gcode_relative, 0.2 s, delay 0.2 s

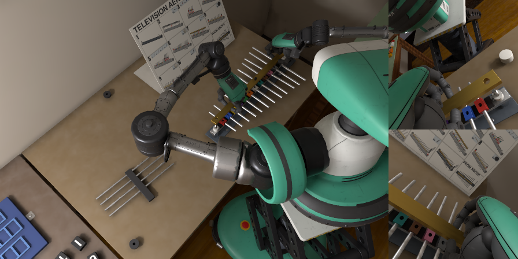R 498 -69 911, 0 1 -100, 87 49 1, 9, tips 17 29 107, 18 62 108, 6 45 63, -10 43 56, -22 42 51. L 357 174 911, 0 0 -100, 87 50 0, 9, tips 18 -30 106, 18 -63 108, 6 -45 63, -10 -43 56, -22 -42 51. Base. Camera -168 480 1835, 46 -16 -87, -32 -95 0

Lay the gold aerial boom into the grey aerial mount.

T1 G91 G1 X0.1 Y0.0 Z-9.2 A0.0 B0.0 C0.0 S0.0
T2 G91 G1 X0.9 Y-0.3 Z-9.6 A0.0 B0.0 C0.0 S0.0
